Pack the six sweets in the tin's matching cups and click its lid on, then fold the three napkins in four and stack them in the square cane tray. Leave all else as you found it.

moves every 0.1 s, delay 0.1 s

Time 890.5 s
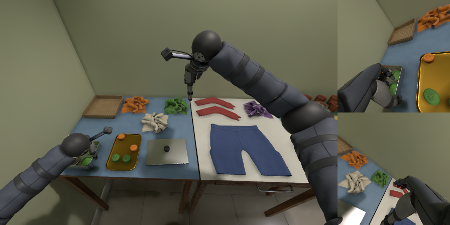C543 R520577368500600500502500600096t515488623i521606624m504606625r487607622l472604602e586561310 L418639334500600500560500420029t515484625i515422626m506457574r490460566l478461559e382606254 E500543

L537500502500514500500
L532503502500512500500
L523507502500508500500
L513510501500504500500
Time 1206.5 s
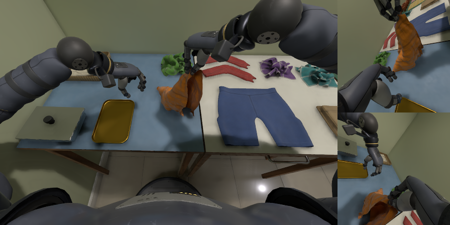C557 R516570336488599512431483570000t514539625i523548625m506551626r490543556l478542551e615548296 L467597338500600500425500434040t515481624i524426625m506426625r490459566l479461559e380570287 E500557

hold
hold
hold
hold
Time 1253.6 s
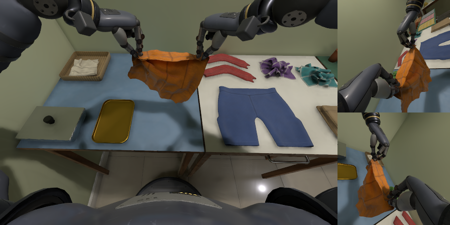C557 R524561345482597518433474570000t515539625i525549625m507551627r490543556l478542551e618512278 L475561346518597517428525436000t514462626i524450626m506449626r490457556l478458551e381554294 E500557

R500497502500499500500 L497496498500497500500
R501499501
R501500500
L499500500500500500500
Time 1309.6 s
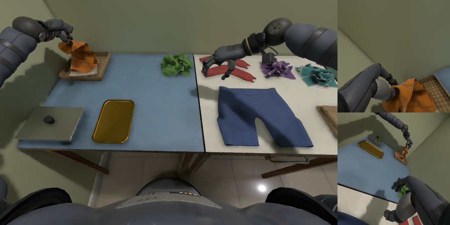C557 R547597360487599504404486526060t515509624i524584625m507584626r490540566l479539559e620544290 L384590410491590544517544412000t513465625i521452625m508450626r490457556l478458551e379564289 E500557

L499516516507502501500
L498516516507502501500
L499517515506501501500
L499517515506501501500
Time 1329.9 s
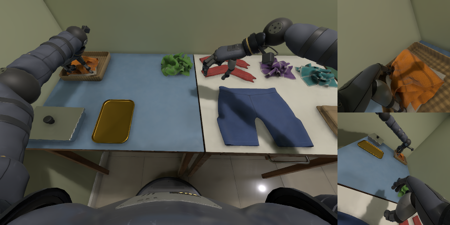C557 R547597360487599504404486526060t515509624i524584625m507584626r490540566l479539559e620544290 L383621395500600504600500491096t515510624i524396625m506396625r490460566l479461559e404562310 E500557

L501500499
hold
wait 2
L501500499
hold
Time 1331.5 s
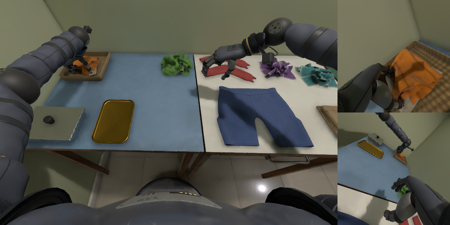C557 R547597360487599504404486526060t515509624i524584625m507584626r490540566l479539559e620544290 L386621394500600504600500491064t515492625i524412626m506412625r490460566l478461559e403562310 E500557

L503500500t501481497i499512499m500512498r500500497
L504500500i500510499m500510499r500500497l501499498
L504500500t499500500m500507500l501499498e501496502
L503500500t499503501m500504501r500500497l500500498
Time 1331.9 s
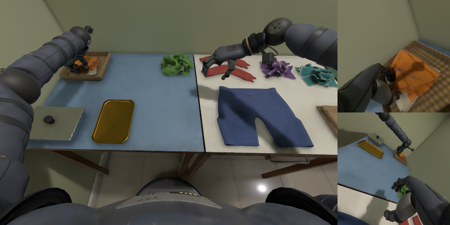C557 R547597360487599504404486526060t515509624i524584625m507584626r490540566l479539559e620544289 L387621394500600504600500491027t516469622i523427625m506427624r490460562l479460556e404562310 E500557

L503499500t499504501r500499497l500500498
Lt500503501i500501500m500501501r500499498
Lt500503501r500498499
Lr500499501l500500501
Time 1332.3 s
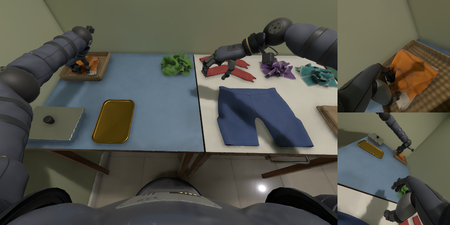C557 R547597360487599504404486526060t515509624i524584625m507584626r490540566l479539559e620544290 L388621394500600504600500491029t515474624i523430625m506430625r490459559l479460553e404561310 E500557

Lr500500503l500500502
Lt500501500r500500502
Lt500506501i501496501m500495501r500500502
Lt500514501i501487501m500487501r500500502l501501503
Lt500519500i501482500m500482500r500499503l501501504
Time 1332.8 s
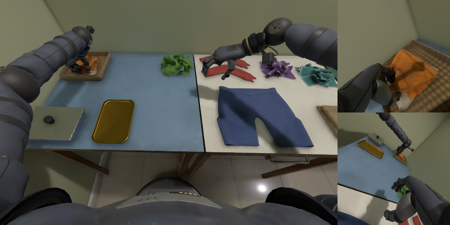C557 R547597360487599504404486526060t515509624i524584625m507584626r490540566l479539559e620544290 L388621394500600504600500491035t515477624i523428625m506428625r490459561l478460555e404561310 E500557

Lt500516500m500485500r500500502
Lr500500502l500500502
Lm500497500
Lr500501501
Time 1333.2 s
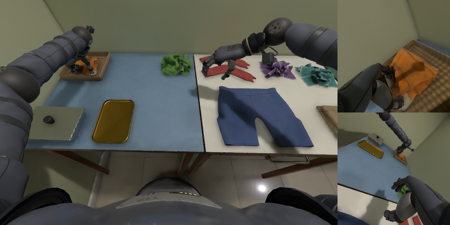C557 R547597360487599504404486526060t515509624i524584625m507584626r490540566l479539559e620544290 L388621394500600504600500491069t515495624i524412625m506411626r490459564l479461559e404561310 E500557

Lr500501501
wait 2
L500498500
L500495499
L500490499
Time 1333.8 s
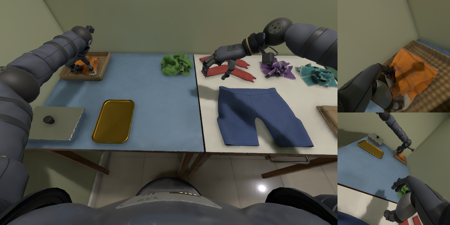C557 R547597360487599504404486526060t515509624i524584625m507584626r490540566l479539559e620544289 L388620394500600504600500491070t515496624i524411625m506411626r490460566l479461559e403561310 E500557

L501487499
L501484500
L501481500
L501480499
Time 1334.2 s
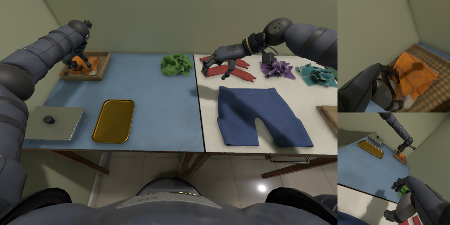C557 R547597360487599504404486526060t515509624i524584625m507584626r490540566l479539559e620544289 L389613394500600504600500491070t515496624i524411625m506411626r490460566l479461559e402558310 E500557

L500482499
L499484500
L500487499
L500492499
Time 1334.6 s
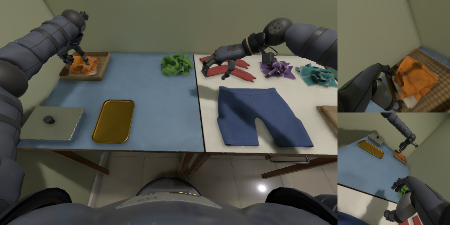C557 R547597360487599504404486526060t515509624i524584625m507584626r490540566l479539559e620544290 L389606394500600504600500491070t515496624i524411625m506411626r490460566l479461559e401555309 E500557

L500495500
hold
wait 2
L500501500t500495500i500507501m500505500
L499502500
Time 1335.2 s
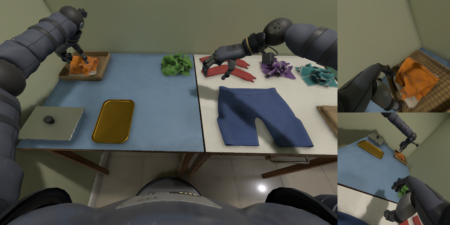C557 R547597360487599504404486526060t515509624i524584625m507584626r490540566l479539559e620544290 L389605394500600504600500491070t515496624i524411625m506411626r490460566l479461559e401555309 E500557

L497504500500500501500m500505500
L496505500t500496500i500503500m500505500
L495506501500499501500t500496500
L494507501500499501500t500498500i499502500m500502500
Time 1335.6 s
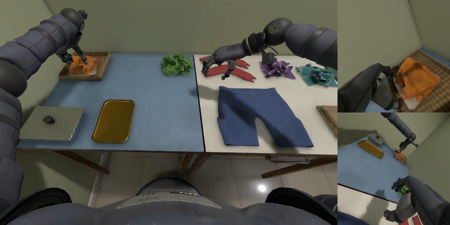C557 R547597360487599504404486526060t515509624i524584625m507584626r490540566l479539559e620544290 L387606394499600504600501491057t515490624i524419626m506417626r490460566l479461559e401556310 E500557

L495508500t500491499i499505499m500504499r500500499l500500499
L495508500500500501500t500499500i500501500m500502500r500500501l501500500
L495507500500499502500i500499500m500500499l500500501
L496505500m500498500l500500501
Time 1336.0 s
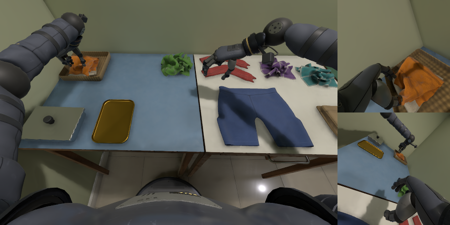C557 R547597360487599504404486526060t515509624i524584625m507584626r490540566l479539559e620544290 L385610394498600503600502492049t515485624i524422625m506421625r490460566l479461559e402557310 E500557

L497503500
Li500499500
L499501500
hold
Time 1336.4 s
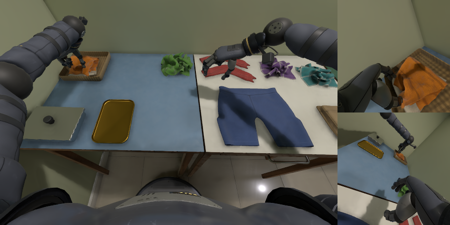C557 R547597360487599504404486526060t515509624i524584625m507584626r490540566l479539559e620544290 L384611394497600503600503492053t515487624i524420626m506419625r490460566l479461560e402558310 E500557

hold
hold
L501501500
L501502500
L500506500
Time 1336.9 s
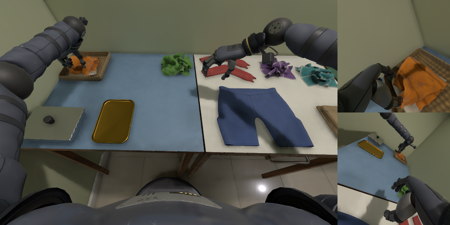C557 R547597360487599504404486526060t515509624i524584625m507584626r490540566l479539559e620544290 L384612394497600503600503492053t515487624i524419626m506419625r490460566l479461560e403558310 E500557

L500509500
L500511500
L500511500
L500512499
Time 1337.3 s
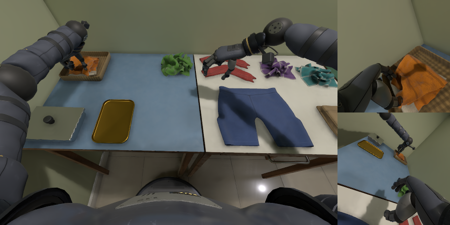C557 R547597360487599504404486526060t515509624i524584625m507584626r490540566l479539559e620544290 L384617394497600503600503492053t515487624i524419626m506419625r490460566l479461560e404560310 E500557

L500512499
L500510500
L500507500
L500505500
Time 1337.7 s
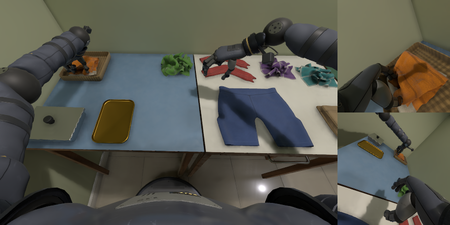C557 R547597360487599504404486526060t515509624i524584625m507584626r490540566l479539559e620544289 L384621394497600503600503493053t515487624i524419626m506419625r490460566l479461560e404562310 E500557

L500503500
L500502500
hold
hold
L500501500
